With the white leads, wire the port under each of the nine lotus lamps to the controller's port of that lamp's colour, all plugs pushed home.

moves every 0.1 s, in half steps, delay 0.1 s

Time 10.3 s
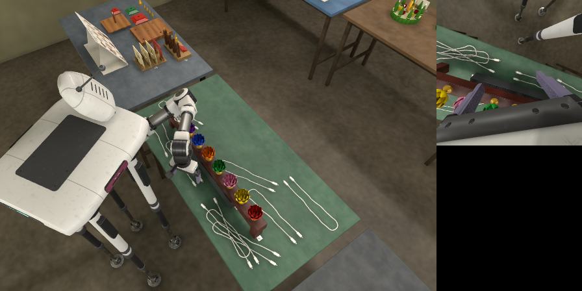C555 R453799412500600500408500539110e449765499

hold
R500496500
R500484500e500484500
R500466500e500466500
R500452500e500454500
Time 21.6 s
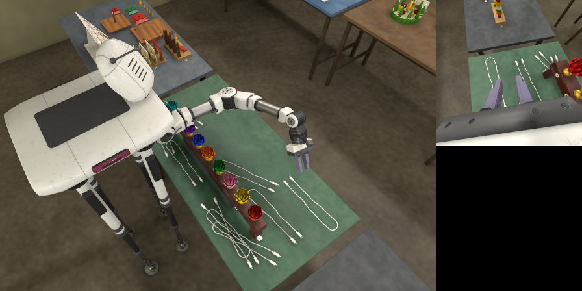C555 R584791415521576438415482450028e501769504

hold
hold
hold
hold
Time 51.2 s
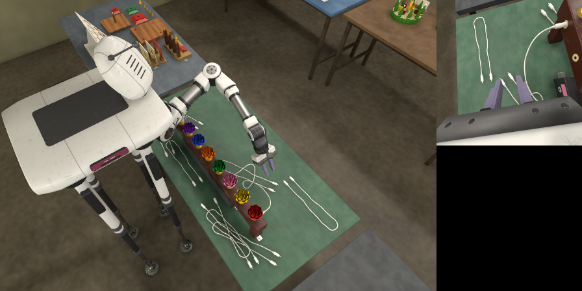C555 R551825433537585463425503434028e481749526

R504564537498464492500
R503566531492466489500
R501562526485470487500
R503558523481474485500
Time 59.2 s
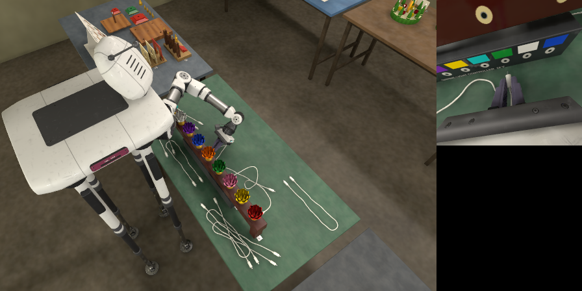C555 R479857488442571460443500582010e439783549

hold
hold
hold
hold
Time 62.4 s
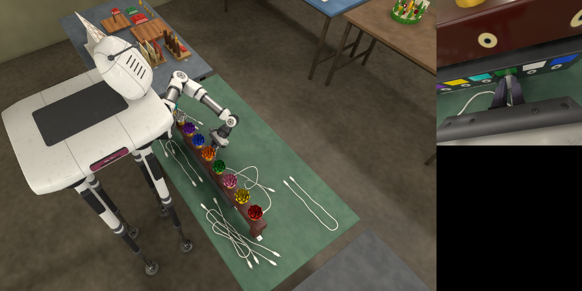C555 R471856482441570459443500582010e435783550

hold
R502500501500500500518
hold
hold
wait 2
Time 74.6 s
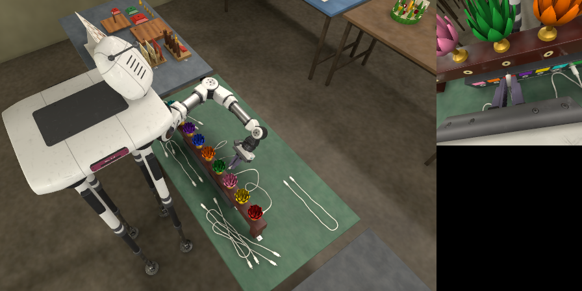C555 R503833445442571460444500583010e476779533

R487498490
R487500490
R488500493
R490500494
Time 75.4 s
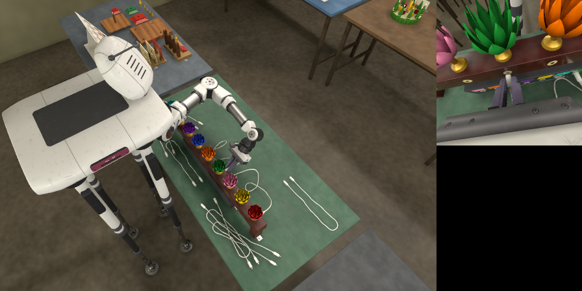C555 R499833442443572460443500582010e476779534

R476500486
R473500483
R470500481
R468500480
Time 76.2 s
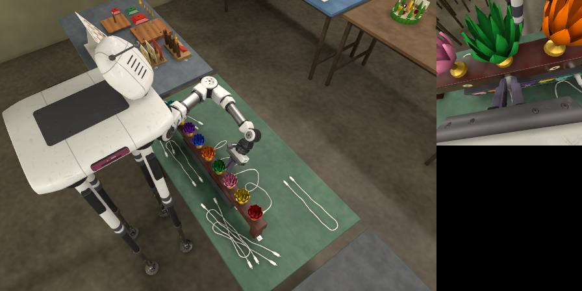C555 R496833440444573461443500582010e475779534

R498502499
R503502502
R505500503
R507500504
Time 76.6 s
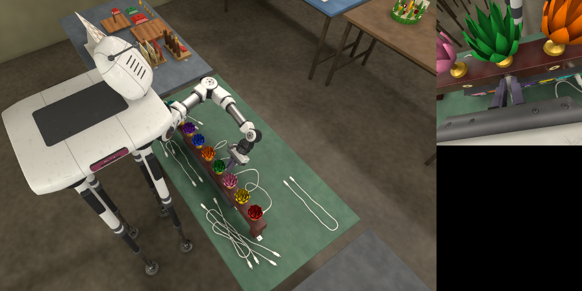C555 R497833440442572461444500583010e476780533

hold
hold
R500500500500500500500
hold
hold
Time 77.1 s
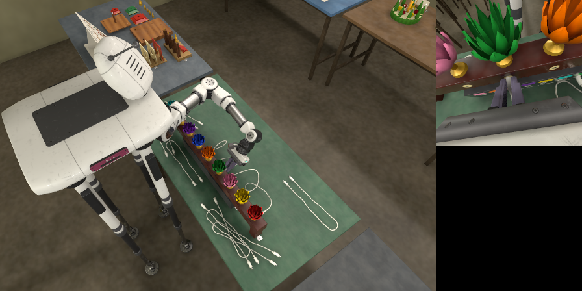C555 R497833440442571460444500583010e476780533

hold
R500500500
hold
hold
hold
R500500500500500500518
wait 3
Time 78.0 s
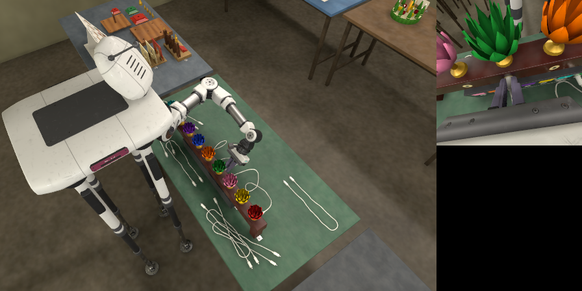C555 R497833440442571461444500583016e476780533

hold
hold
R502498501
R509494508
R516488516
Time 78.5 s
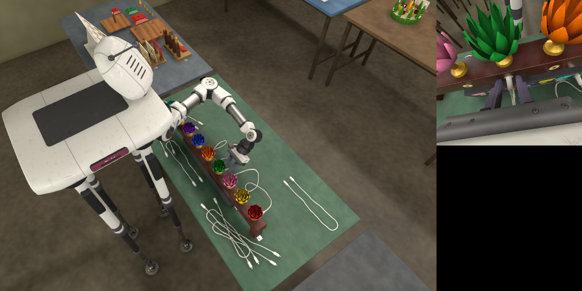C555 R497833440442571461444500583028e476780533

R521478523501498498500
R522470535501496498500
R515464554500490500500
R505464572500484500500
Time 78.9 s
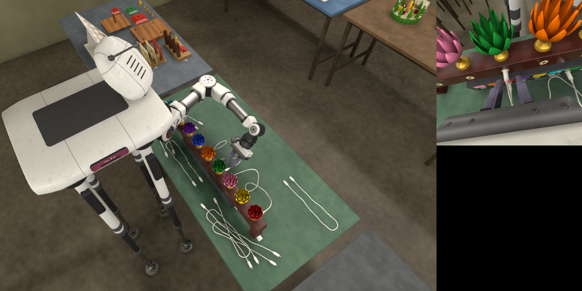C555 R501828447443572459442500581028e474777535

R490470586500474500500
R478478593500468500500e389480555
R470486593499464502500
R467494592499464502500
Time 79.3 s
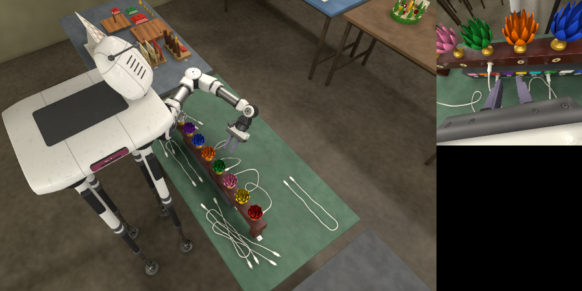C555 R498822466453572449427500568028e456773545

R463498590500462500500
R460502588502462501500
R457504588502464501500e374492507
R457508588500464500500e380492497
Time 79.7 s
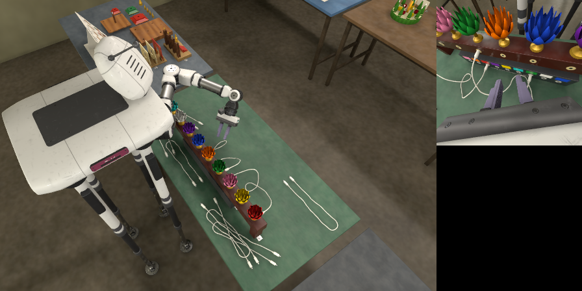C555 R490821485469571437410500544028e427773552

R457510588499464502500
R455512587499464502500
R455516587500464500500
R455518587500464500500
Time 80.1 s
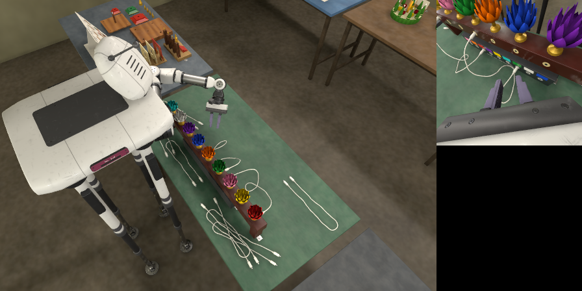C555 R480824504487571431402500518028e401772549

R454520586502464501500e413502467
R454524586502462501500e421500465
R454526586500462500500e428506464
R454530586500464500500e439512466
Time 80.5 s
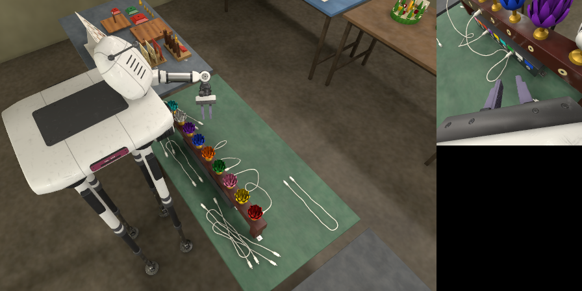C555 R470828522507571430401500490028e382774542

R454534586500464500500e447512468
R455540585500464500500
R456546578500468500500
R460550571502472501500
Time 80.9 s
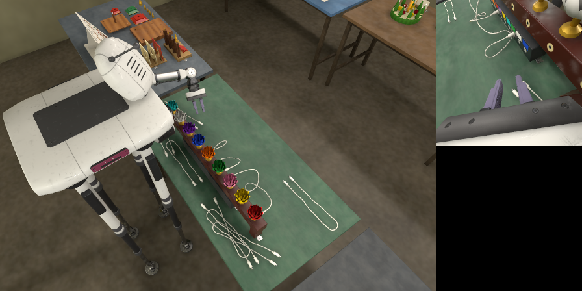C555 R459836541526571434407500464028e370777535

R468556558502480501500
R476554542500486500500
R486546524
R494536510
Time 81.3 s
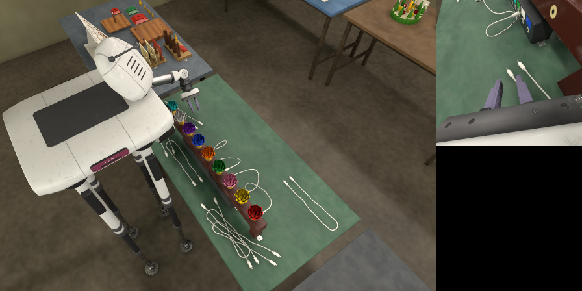C555 R453848552535571438413500451028e366783532

R499526502
R500516500
R500508500
R501504498
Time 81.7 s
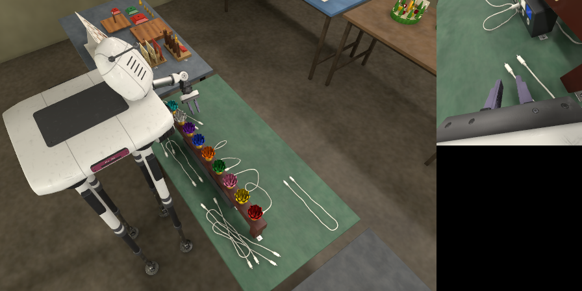C555 R452852552534571438413500451028e367786532

hold
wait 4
R502498501
hold
hold
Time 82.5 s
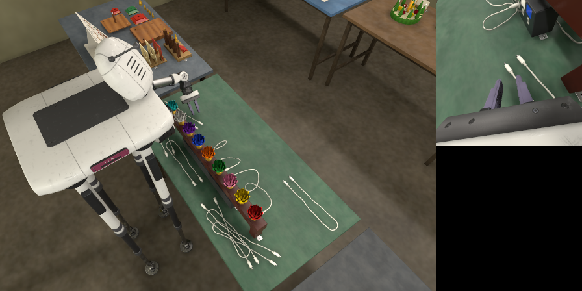C555 R452853552534571438413500451028e367786532

R500504500
R501506494500498500500
R506508485
R511514472500492500500
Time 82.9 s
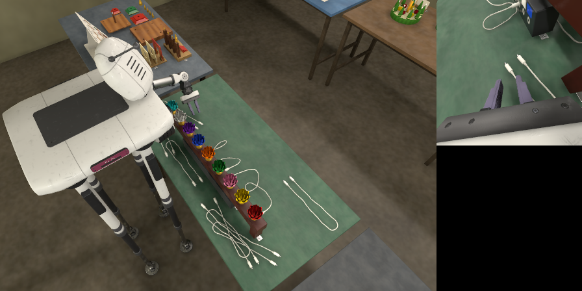C555 R453853552535571439413500451028e367787532

R516522463500486500500
R518526464500484500500
R518526469500486500500
R514524476500490500500
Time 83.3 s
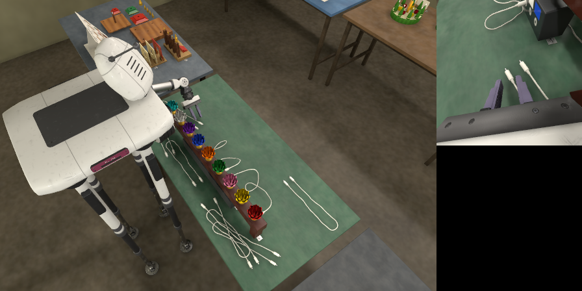C555 R456857545540571442417500444028e364789529

R510522483
R508518491
R505514496
R502510497
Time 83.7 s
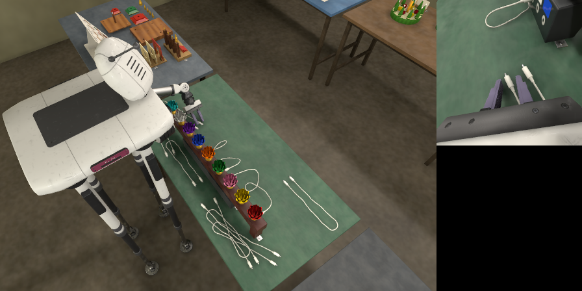C555 R458862541542571443420500440028e363792527

R501508498500500500471
hold
hold
hold
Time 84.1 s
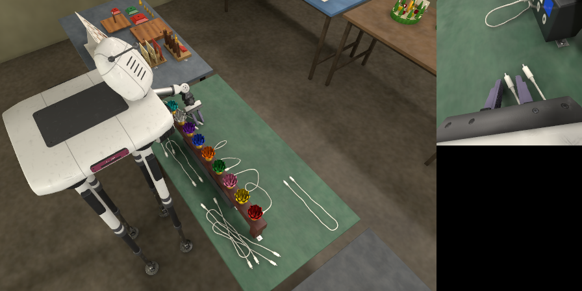C555 R459863541542571443420500440028e363793527

hold
hold
hold
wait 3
R503498502
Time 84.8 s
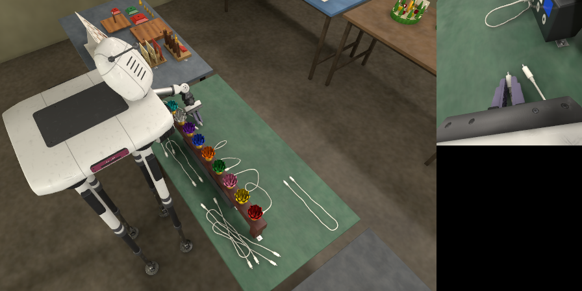C555 R458863541542570443420500440010e363793527

R508488507501504503500
R511476518497508505500
R512468527495512509500
R516462541493518512500
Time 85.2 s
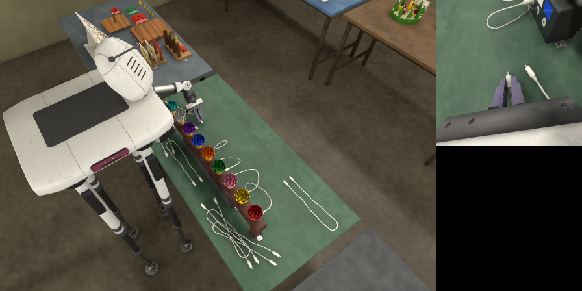C555 R460859544538571441418497443010e366791530

R521458548494524515500
R525454553493530517500
R529450551494532515500
R533444535502532508500
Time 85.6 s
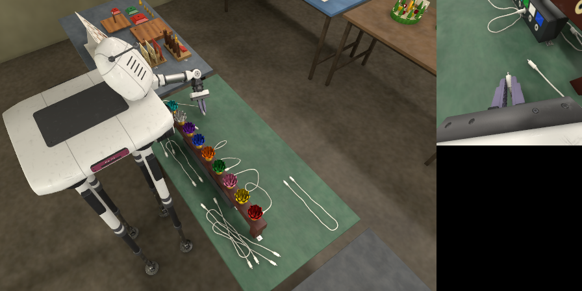C555 R465848556515570431408483463010e388783544

R535440511512530500500
R530446475520518488500
R524458445525506480500
R520464424528500474500
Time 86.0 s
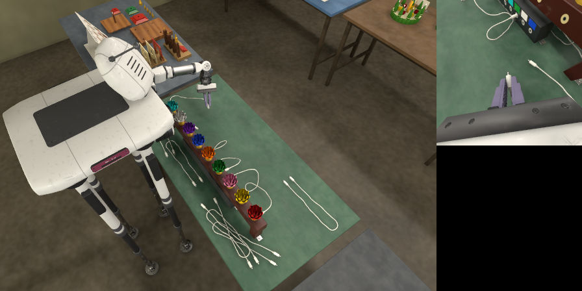C555 R471838554508577437404490475010e392776547

R521466418525500475500
R527466414521512480500e468472484
R533464417512524486500
R536466428506532494500
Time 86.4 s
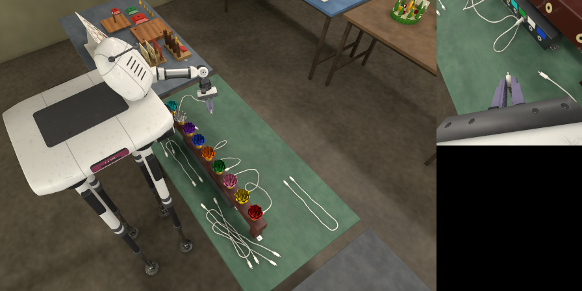C555 R477831536518585451402510482010e380771542

R537472438500536500500
R541478431502536501500
R543486419507534499500
R540498408511532497500
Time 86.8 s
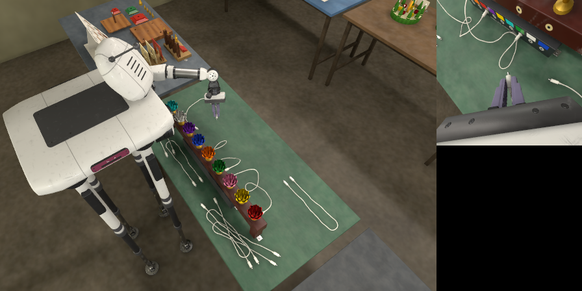C555 R487825519504587451401511511010e395767547

R533510404510532499500
R525522411508532502500
R519532421507534504500
R510540432504536505500
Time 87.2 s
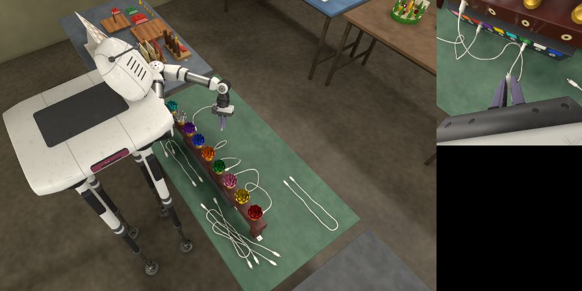C555 R493828502494590457406509532010e408766550

R503544437502538505500
R497548443501538507500e581516499
R493552448498536508500
R489550455493534512500
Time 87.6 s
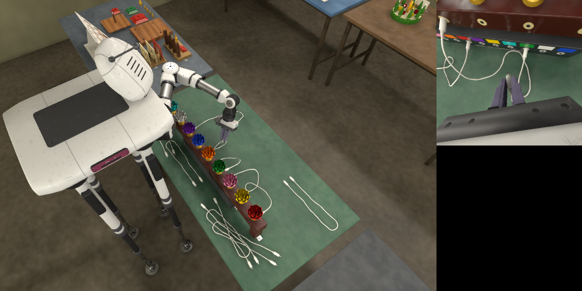C555 R493839487476589462420504560010e430770551

R486546464491534516500
R486540472489530519500
R487534479486526520500
R485532482486522520500
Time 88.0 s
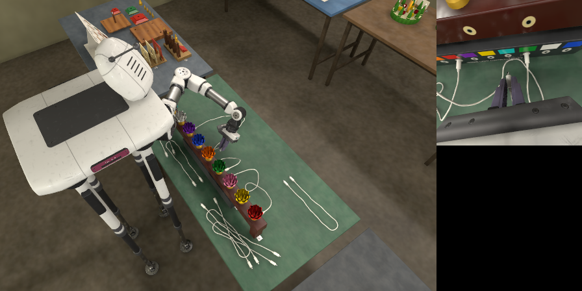C555 R490848481456581462436500577010e443778549

R486532483487518518500
R487532486489512515500
R488528489491506511500
R489522491496502507500
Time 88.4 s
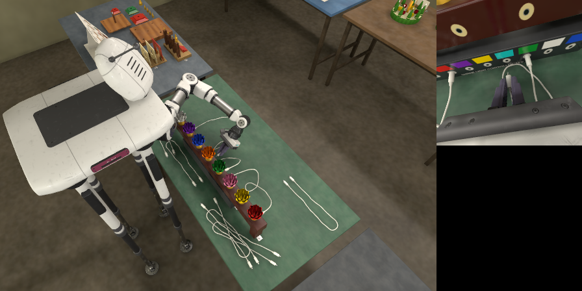C555 R488854478444573461443500582010e448784547

R494514494
R497508498500500500500
R498504499
hold
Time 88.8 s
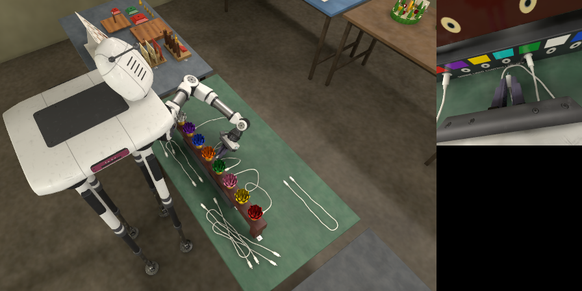C555 R486857477442571460444500583010e449787546

hold
R500500500
hold
hold
R500498500
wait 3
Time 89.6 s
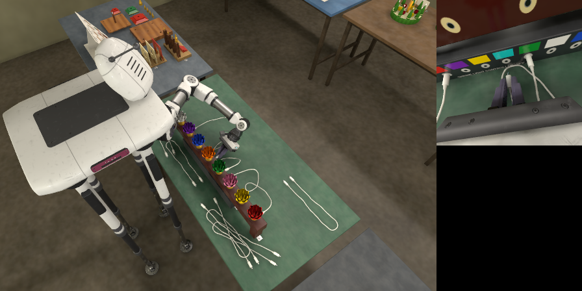C555 R486857477442571460444500583010e449787546

R495498497
R488494493
R486492492
R487494495500498500500
R488496493
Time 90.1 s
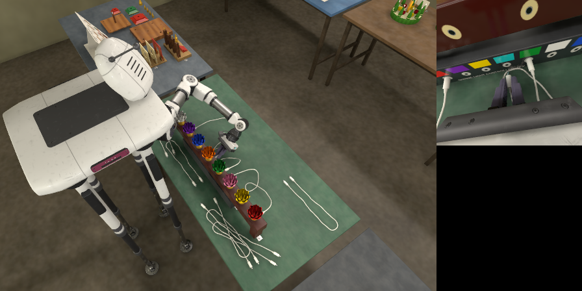C555 R484856475442571461444500583010e448787547

R486498492
R489498491
R489498491
R488500493
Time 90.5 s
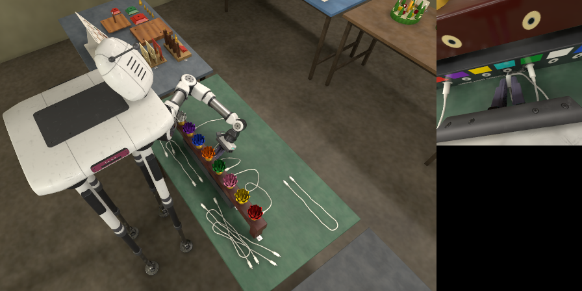C555 R481855474443571460443500582010e446786547

R488500493
R486500492
R483500490
R480502486
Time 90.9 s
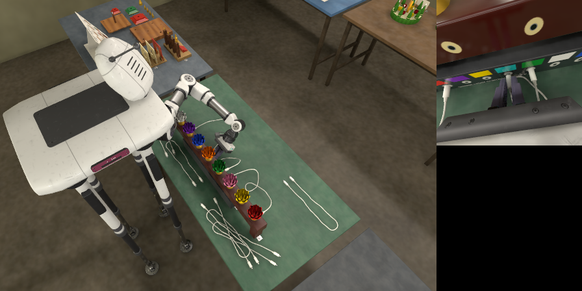C555 R480855473443572460443500582010e445786548

R477502485
R473502483
R470500481
R473500483
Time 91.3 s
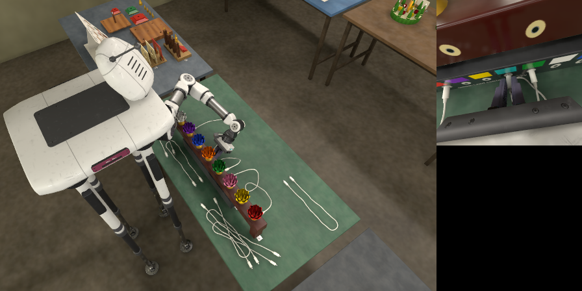C555 R479855472445573461442500582011e443786548

hold
R485498489
R491498495
R498498499
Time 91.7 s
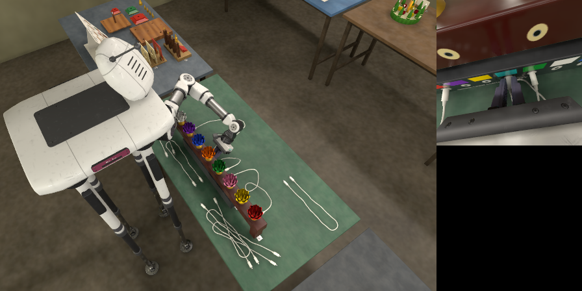C555 R478855472445573461442500582010e444786548

R503498502
R507498504
hold
hold
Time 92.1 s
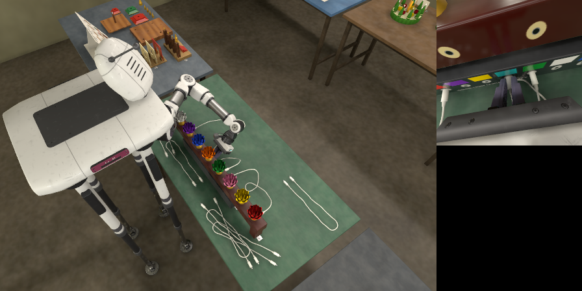C555 R478856472442571460443500582010e445787548

R500500500500500500500
hold
hold
hold
R502500501500500500518
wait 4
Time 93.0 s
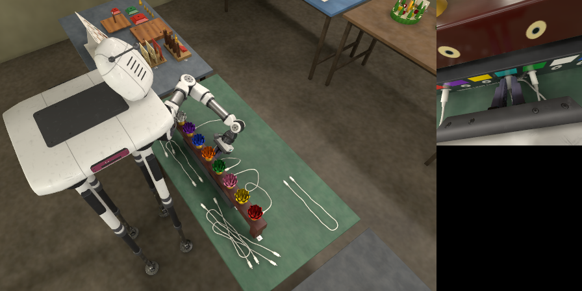C555 R478856472442571460443500582010e445787548

hold
hold
hold
hold
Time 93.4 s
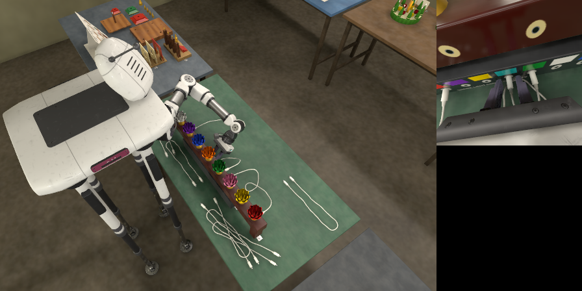C555 R479856472442571460443500582028e445787548

R506494506
R514486515503500499500
R515476527505500498500
R509470537510500499500
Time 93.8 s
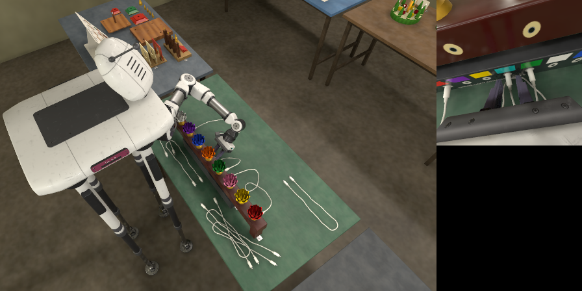C555 R481853475443572461443499582028e445784548

R502460549514500499500
R499448564518500501500
R501434567520496505500
R507426566520490509500
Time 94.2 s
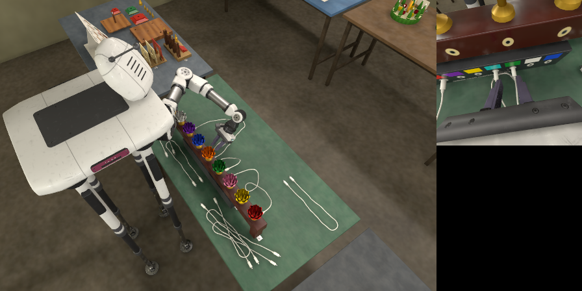C555 R481844486443576469443490581028e442776549

R506438559523486508500
R501456551528484507500
R494468552533484502500
R488472558533486498500
